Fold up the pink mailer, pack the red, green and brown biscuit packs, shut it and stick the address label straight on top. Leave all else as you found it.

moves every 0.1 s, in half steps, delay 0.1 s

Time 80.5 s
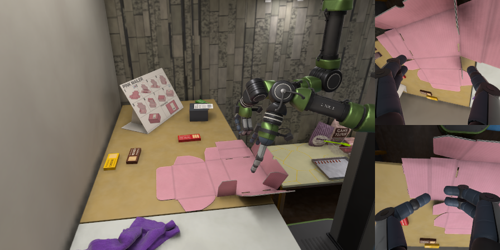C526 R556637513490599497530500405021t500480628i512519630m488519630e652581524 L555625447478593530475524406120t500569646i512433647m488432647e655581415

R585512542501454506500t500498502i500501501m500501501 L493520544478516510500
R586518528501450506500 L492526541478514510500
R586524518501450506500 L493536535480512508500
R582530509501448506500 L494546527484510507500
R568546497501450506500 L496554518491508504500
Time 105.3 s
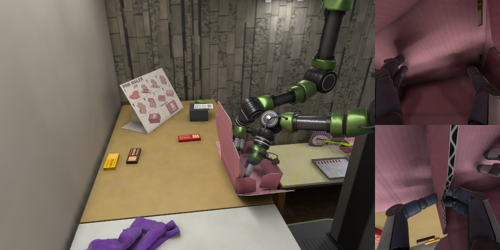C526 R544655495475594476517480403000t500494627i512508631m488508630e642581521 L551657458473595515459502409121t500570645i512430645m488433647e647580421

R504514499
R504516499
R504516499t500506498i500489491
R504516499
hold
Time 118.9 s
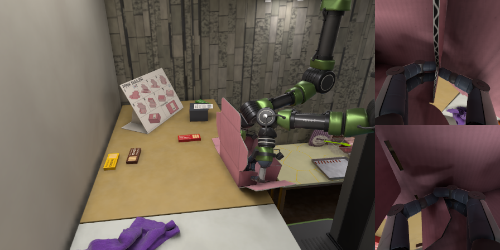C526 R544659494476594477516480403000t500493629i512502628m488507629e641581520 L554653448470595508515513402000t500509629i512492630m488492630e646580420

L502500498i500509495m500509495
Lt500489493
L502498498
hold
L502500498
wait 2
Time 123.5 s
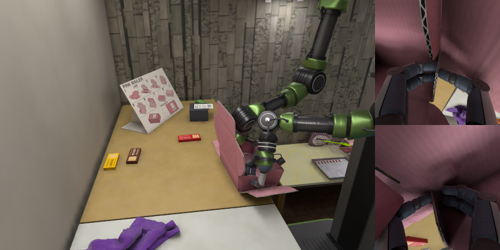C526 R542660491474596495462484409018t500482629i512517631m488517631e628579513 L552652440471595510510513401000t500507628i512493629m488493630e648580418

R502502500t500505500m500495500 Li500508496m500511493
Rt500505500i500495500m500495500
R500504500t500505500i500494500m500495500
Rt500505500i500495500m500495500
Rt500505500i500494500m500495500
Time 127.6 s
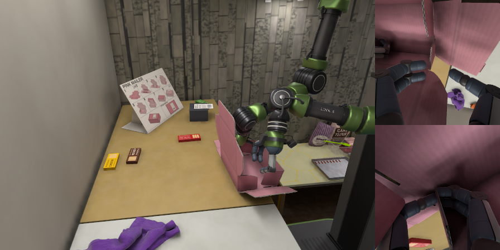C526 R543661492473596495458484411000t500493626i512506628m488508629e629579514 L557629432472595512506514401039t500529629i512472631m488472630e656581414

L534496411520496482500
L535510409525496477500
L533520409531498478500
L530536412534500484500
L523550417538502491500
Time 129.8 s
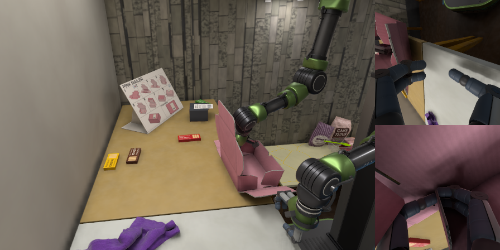C526 R543661492473596495461484409000t500493626i512506628m488508629e629580514 L567652399484575564507566425039t500529629i512472631m488472630e654581410

R506516499500474500500 L492466562522502502500
R506516501500476500500 L491462565518500504500
R506516501502482500500 L490464569514500503500
L492468572512500502500
L489472575510502502500
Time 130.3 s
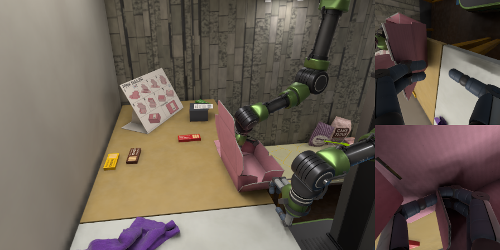C526 R543661491474596491475484405000t500493626i512508628m488506629e631580515 L565646410484566573505574433039t500529629i512472631m488472630e656581411

L489478575510502502500m500500501
L488482577
L488486577
L490490569
L492492558
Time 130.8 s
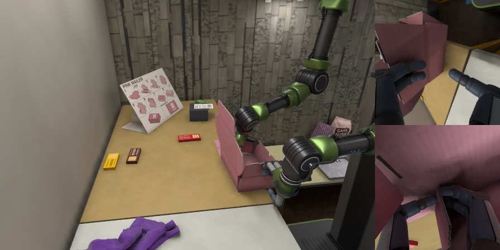C526 R543661491474596490477484404000t500493626i512508628m488506628e632580515 L562641427484562577504578438039t500529629i512472631m488472631e658581412

L497496536
hold
hold
Lm500499500
L500502500
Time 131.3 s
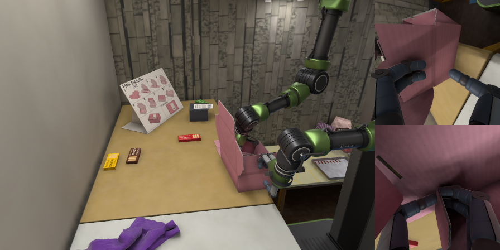C526 R543661491474596490477484404000t500493626i512508628m488506628e632580515 L561639435483561577504579438039t500529629i512472631m488473631e658581412

hold
L500504510i500499500
L500508529
L499512545494498499500
L497518556484498497500
L497522553471498494500
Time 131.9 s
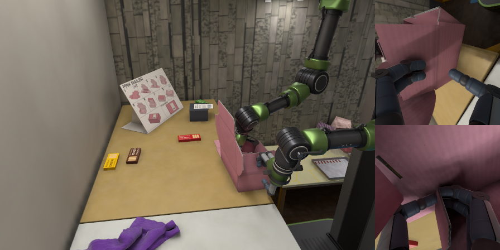C526 R543661491474596490477484404000t500493626i512508628m488506628e632580515 L561640438483562577504578438039t500529629i512472631m488472631e658581412

L498522540455496493500
R506516499500498498500 L498522528447496491500m500499500
L498522518444496493500
L498522512455496493500i500496504
Lm500499501
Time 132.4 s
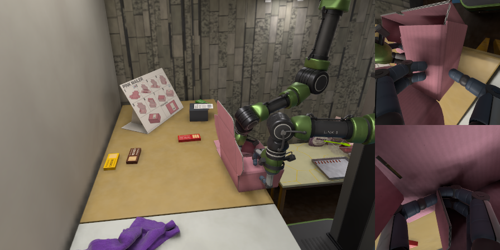C526 R543661492474596490477484404000t500493626i512508628m488506628e631580515 L560643445485579560508561421037t500529629i512475627m488473630e655581414

R506516499 Li500496505
hold
hold
hold
Li500500502
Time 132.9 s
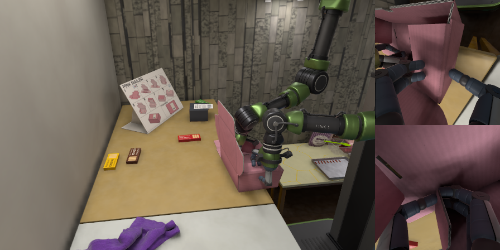C526 R543661492475596490477484404000t500493626i512508628m488506628e631580515 L560645446486588546511548413040t500529629i512470631m488471631e652581415

hold
R504512499 Li500501502
R502506498 L502508498
R502502498 L502510498i500502501
Rt500510494i500490496m500493496
Li500502501
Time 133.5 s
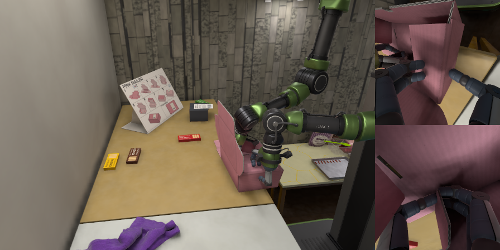C526 R543661492475596490477484404000t500493627i512508629m488506629e631580515 L560645446487588546511548413040t500529629i512470632m488471631e652581415

Li500502501
hold
Li500503501
Rt500508496i500492497m500494497 Li500503500
Rt500503499i500497499m500498499
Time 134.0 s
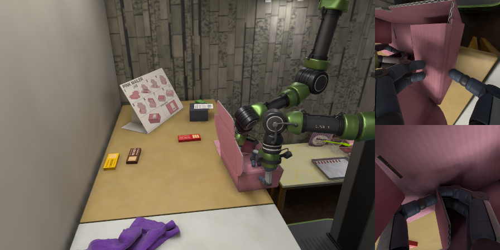C526 R543661492475596490478484404000t500493627i512508629m488506629e631580515 L560646446487588546511548413040t500529629i512471631m488471631e652581415

Rt500499500i500501500m500501500
Rt500498500i500502500m500502500
Rt500497500i500503500m500503500
Rt500496500i500504500m500504500 Li500503500
Rt500487501i500511501m500512500
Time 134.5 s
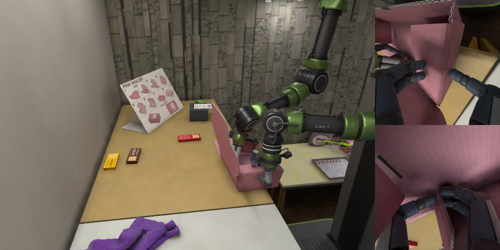C526 R543661492475596490478484404002t500491626i512510629m488509629e631580515 L560646446487588546511548413040t500529629i512471631m488471631e652581415

Rt500485503i500513502m500511501
Rt500484504i500512502
Rt500486504i500504501
R504504503500498500500t500488505i500499501
R504502509498490498500t500489505i500498500
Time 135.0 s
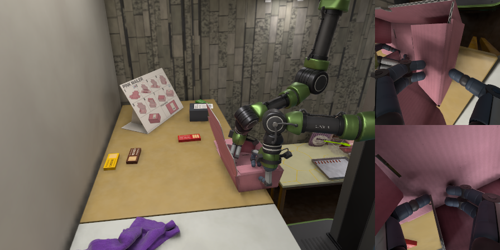C526 R543660491475596490478484404026t500479627i512523631m488520630e631580515 L560646446486588546511548413040t500529629i512471631m488471631e652581415

R507496516497480495500i500498500
R508492520495472495500t500491505 Li500503500
R508490522493468494500 Li500503500
R506486522493468493500t500496503 Li500503500
R506482522496468491500t500500502 Li500503500
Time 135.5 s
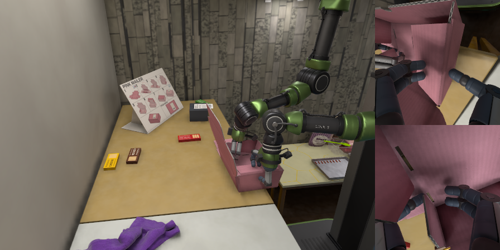C526 R544659494480597484492482402033t500470631i512521631m488520630e634581517 L560646446487588546511548413040t500529629i512472631m488471631e652581415

R506478520496468491500t500505500 Lt500501501
R509478518498468491500t500508498
R517478518498470491500t500507497
R529480518500476492500 Li500503499
R544484515500484492500
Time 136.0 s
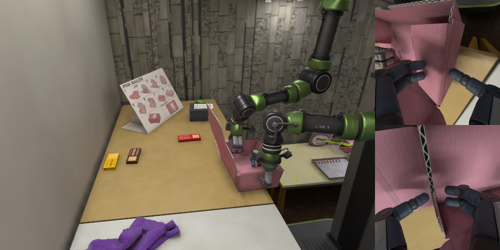C526 R546654498490597478512479403026t500477630i512521631m488520630e637581519 L560646446487588546511548413041t500530630i512472631m488471631e652581415

R556488514502492492500
R563490511 Li500503500
R564492509501500496500
R548494506501500496500 Lt500499500
hold
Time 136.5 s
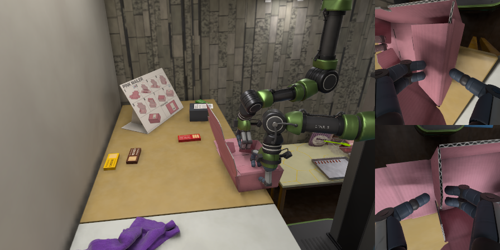C526 R557652501496597478516479404025t500478630i512521631m488520630e646581522 L560646446487588546511547413041t500530630i512472630m488471631e652581415

Lt500499499i500502501
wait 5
R504502499
hold
Lt500500501
hold
hold
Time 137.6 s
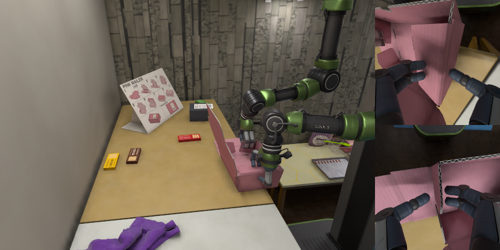C526 R559651502497598478516479404025t500478630i512521631m488520630e648581523 L560646446487588546511547413040t500529630i512472630m488471631e652581415

Rt500505500i500495500m500495501
Li500502501
Rt500505500i500495500m500495500
Rt500505500i500495500m500494500
Rt500505500i500495500m500494500
Rt500505500i500495500m500495500
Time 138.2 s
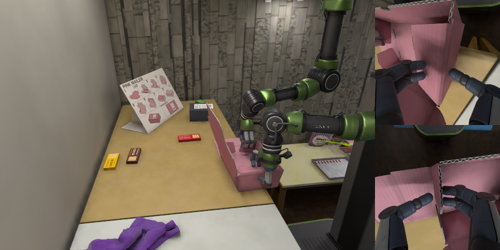C526 R559651502497598478516479404012t500484630i512514631m488513631e648581523 L560646446487588546511547413040t500529630i512472631m488471631e652581415

Rt500505500i500495500m500494500 Lt500500499
Rt500505500i500495500m500494500
Rt500505500i500495500m500494500
Rt500501500i500495500m500499500
Rt500504497i500497498m500497497
Rt500508494i500495496m500494495
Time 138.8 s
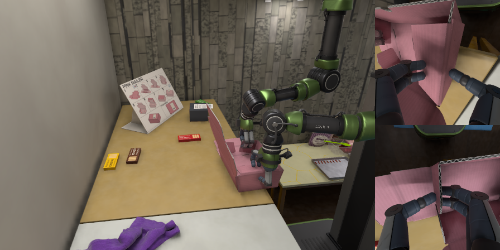C526 R559651502497598478516479404000t500490630i512508632m488507632e648581523 L560646446487588546511548413040t500529629i512472631m488471631e652581415

Rt500511491i500493494m500492494
Rt500510493i500493495
Rt500510494m500492496
Ri500493496
hold
Li500502500
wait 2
R500504498
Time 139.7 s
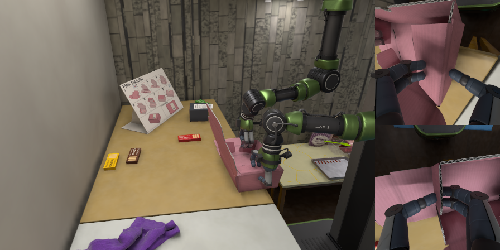C526 R559651502497598478516479404000t500492628i512507630m488506630e648581523 L560646446487588546511548413040t500529629i512472630m488471631e652581415

R496508497
R495510497
R493512496
hold
hold
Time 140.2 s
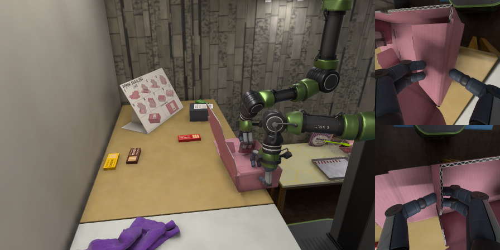C526 R558653501497598478516479404000t500492628i512507630m488506631e647581522 L560646446486588546511547413040t500529629i512472630m488471631e652581415

hold
hold
L503508496490500498500t500496500i500501500m500505500
L505514497483498494500
L504518499477498491500t500498500m500502500
L504522499475498491500t500498499i500503500m500502499
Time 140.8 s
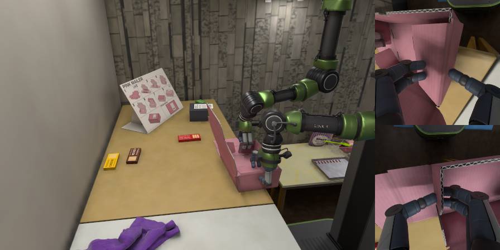C526 R557653501497598478516479404000t500492628i512507629m488506631e646581522 L560646446487589544511546412038t500528629i512472630m488473631e651581415

Rt500509495m500491494 L505528497473498490500
L505536495473498492500
L506546493471498492500
L506558491471498492500
L506572491473498492500m500501504
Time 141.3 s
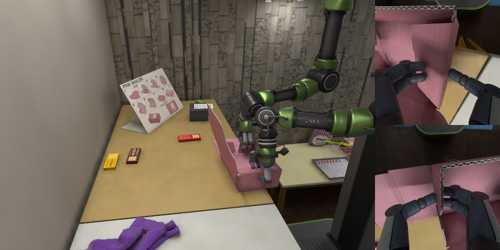C526 R558653501497598478516479404000t500492628i512507629m488506630e646581522 L560648446491596528514529405036t500526629i512473626m488474626e646580418

L508584489479498494500
L509584487483498494500
R496504497 L497502495502500498500
hold
hold
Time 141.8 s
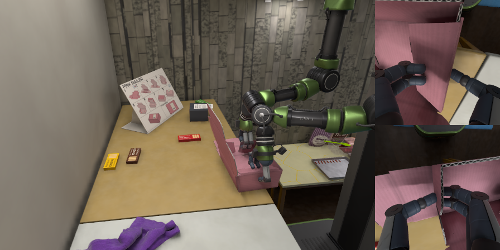C526 R558653502496598478516479404000t500492628i512507629m488506630e645581522 L559649447492598520514521403037t500529629i512474619m488475620e642579420

hold
hold
hold
Rt500505497i500496498m500495497 L509512498502500502500t500498499i500501501m500500501
R504496499t500501500i500499500m500499500 L509512498507500504500t500499500i500499500m500499500
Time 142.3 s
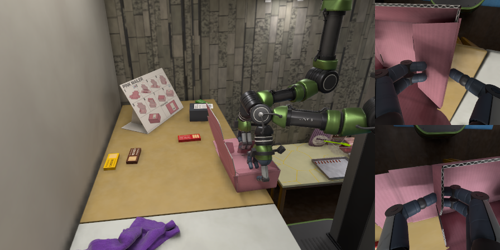C526 R557653501497598478516479404000t500492628i512508630m488506630e646582522 L558647446492597523514524404037t500528629i512474627m488475627e643580419

R503462496t500499500i500501500m500501500 L509510496513500505500t500501500i500498500m500498500
R503426496500504502500t500497500i500502500m500503500 L509506496516500503500t500502500m500498500
R505412497495522503500t500496499i500503499m500504499 L507504495518500504500
R511424496491542504500t500493499i500507499m500509499 L507502495518500504500
R515448497487560505500t500485500i500515500m500516500
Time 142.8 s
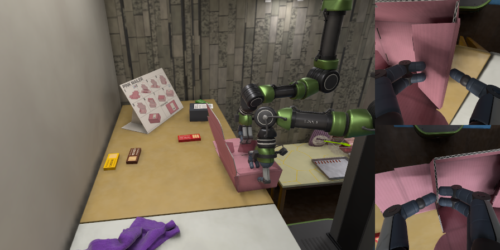C526 R557644501495597478513479403003t500489629i512510630m488509631e647581523 L559648447490595531514532406040t500530629i512472626m488473627e647580418

R515466495485572505500t500479503i500521504m500520502
R515478495484576507500t500474514i500526515m500526513 L503502496502500502500
R515482495484578507500t500475516i500523515m500527516
R517484495484580507500t500476512i500529511m500528512
R518482493482580507500t500473505i500524505m500527505
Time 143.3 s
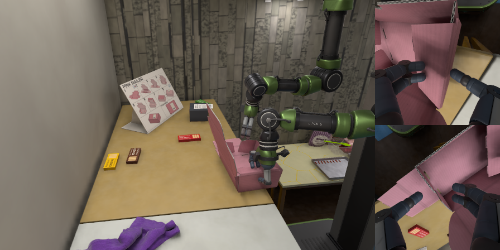C526 R559635501479594474469468410063t500459640i512539642m488539642e651581524 L559647446489593536513537408041t500531629i512471627m488473627e648580417

R516482493482580509500t500473501i500523502m500525501
R516484493482578511500t500481500
R516484493482578511500i500512499m500509499
R518484493482578511500t500497500
R518484491482580507500m500501500
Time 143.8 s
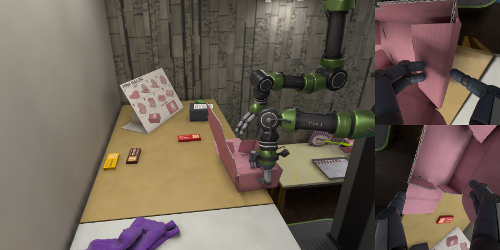C526 R561631500460589480430456444126t500426645i512570647m488573647e657581525 L559647446488593536513537408041t500531629i512471627m488473627e649580416

R516484493483576505500i500501500
R511490494487556502500
Li500502500
hold
hold
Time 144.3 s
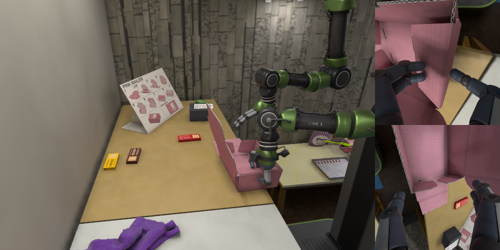C526 R563628499450586492415449485126t500425645i512574646m488574647e661580527 L559647446488593536513537408041t500531629i512471627m488473627e649580416

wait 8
R503500496
hold
Li500502499
R500508498500500498500
R496522497501500494500
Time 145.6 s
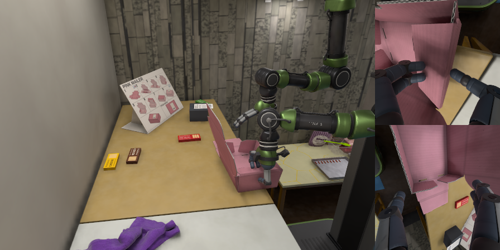C526 R563628499450586492415449486126t500425645i512574646m488574647e661580527 L559647446488593536513537408041t500531629i512472627m488473627e649580416

R490538498502498490500 Li500502500
R482550496503498486500 Lt500499500
R476558495503498484500
R471558492503500484500
R473550492503500486500
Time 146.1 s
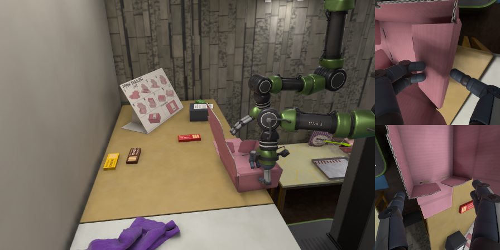C526 R560637499457590493411457485126t500425645i512574646m488574647e655581525 L559647446488593536513537408041t500531629i512472626m488473627e649580416

R481536494
R489526496501500494500
R495518497501500496500
R498514498501500496500
Rt500501500
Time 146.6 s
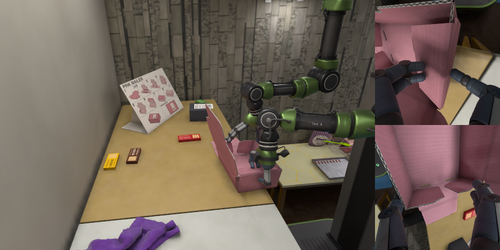C526 R556643498463593494409462484126t500424645i512574646m488574647e647581522 L559647446488593536513537408041t500531629i512472627m488473627e649580416

hold
Lt500499499
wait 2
R502506498
R502510498 Lt500499500
R502510498
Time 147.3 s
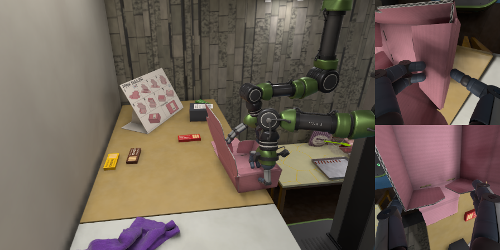C526 R556644498464593494408463484126t500425645i512574646m488574647e647581522 L559647446488593536513537408041t500531629i512472626m488473627e649580416

hold
hold
hold
R505502497t500505500i500495500m500496500
Rt500512500i500488500m500488500
R507504497t500507502i500495502m500495502
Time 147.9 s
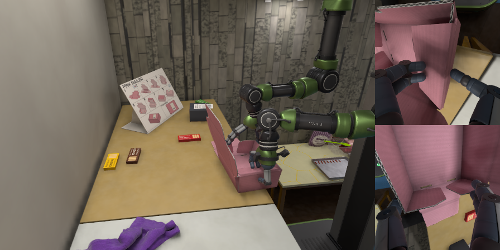C526 R556645498464593494408463484126t500428646i512571647m488572647e647581522 L559647446488593536513537408041t500531629i512472626m488473627e649580416

Rt500512504i500491503m500490503
R506504499t500516504i500490503m500488504 Lt500498500i500501501
Ri500489502
R504504499t500512501i500493501m500488502
Rt500508500i500495500m500489501 Li500501500
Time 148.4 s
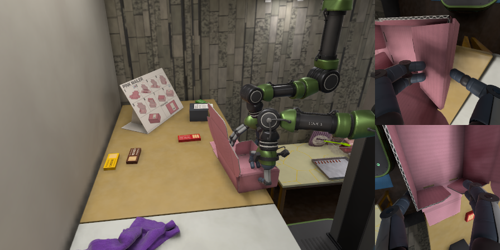C526 R557645498463593494409463484098t500445649i512557650m488562649e647581522 L559647446488593536513537408040t500530629i512472627m488473627e649580416

Rt500507499i500496499 Lt500499500
Rt500506499i500495499m500492500
Rt500506499i500495499m500492500 Li500501499
Rt500503499i500497499m500493499
Rt500483497i500512497m500509497
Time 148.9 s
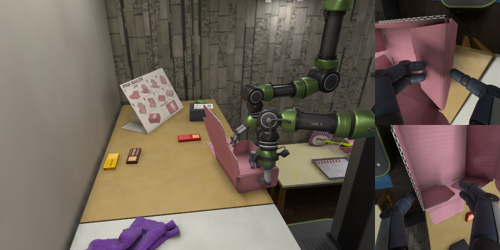C526 R557646498463593494408463484080t500453648i512549649m488551649e647581522 L559647446488593536513537408040t500530629i512472627m488473627e649580416

Rt500479496 Lt500500499
Rt500484497i500511498m500511498 Lt500500499i500502499
Rt500495499 Lt500500499
Rt500501500 Lt500500501
Lt500500501
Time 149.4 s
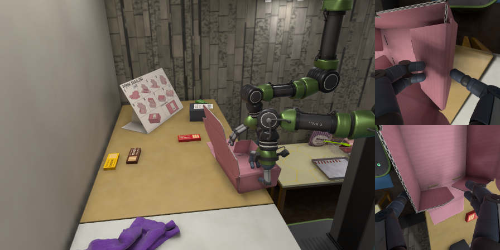C526 R557646498464593494408463484109t500435645i512561647m488561647e647581522 L559647446488593536513537408041t500530629i512472626m488473627e649580416

hold
R504500499 Lt500499500
R504500499500498500500
hold
Li500502500
hold
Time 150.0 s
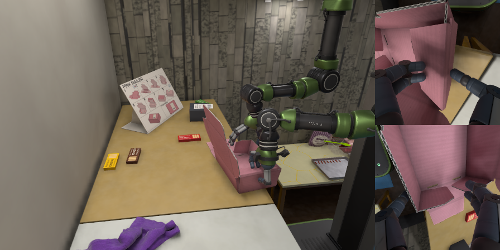C526 R557645498464593493408463484108t500437645i512561647m488562647e647581522 L559647446488593536513537408041t500530630i512472626m488473627e649580416

R504496499500498500500 L502500498
R508482502499490504500
R511468506498484508500 Lt500499499
R513470507498484508500
hold
hold
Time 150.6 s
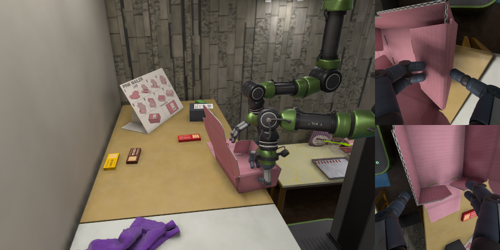C526 R558642499462592490411461478108t500437645i512561647m488562647e650581523 L559647446488593536513537408041t500530629i512472627m488473627e649580416

hold
hold
Rt500496501i500503501m500503501
Rt500492500i500502502m500502502 Lt500499500
Rt500490499i500502502m500502502
Rt500488497i500504500m500504500 Li500501500
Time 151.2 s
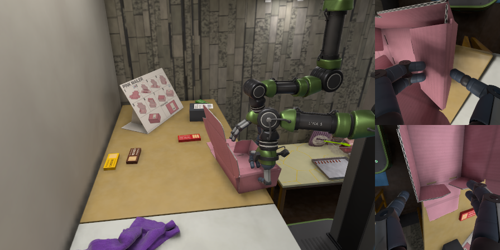C526 R558641500461592489412460476114t500433646i512564647m488564647e651581523 L559647446488593536513537408041t500530629i512472627m488473627e649580416

Rt500488496i500506499m500506499
Rt500489496i500507499m500507499
Rt500490496i500506499m500506499
Rt500493497i500504499m500504499
hold
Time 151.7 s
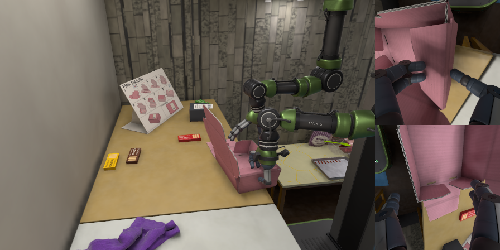C526 R558641500461592489412460476126t500414640i512572647m488573647e651581523 L559647446488593536513537408041t500530629i512472627m488473627e649580416

hold
R487504493
R471506490
R458508487502500498500
R454510487
R462518488503500495500
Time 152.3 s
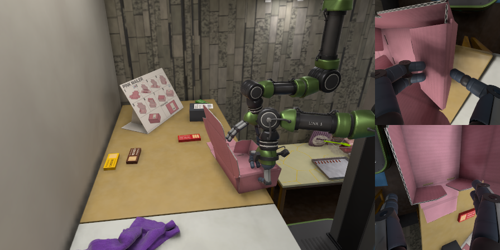C526 R556641499461592489412460476126t500412639i512574646m488574646e647581522 L559647446488593536513537408041t500530629i512472627m488473627e649580416

R471526490501500494500
R489524496
R502516498
R512510500t500499500
R516506501 Lt500499500
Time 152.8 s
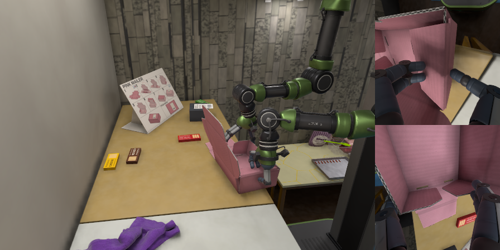C526 R549645497464593490410463476126t500412639i512574646m488574646e640581520 L559647446488593536513537408041t500530629i512472627m488473627e649580416

R518506502m500499501
R516506501t500501500m500496502
R514506501m500494503
Rm500490504
R506504499m500487505
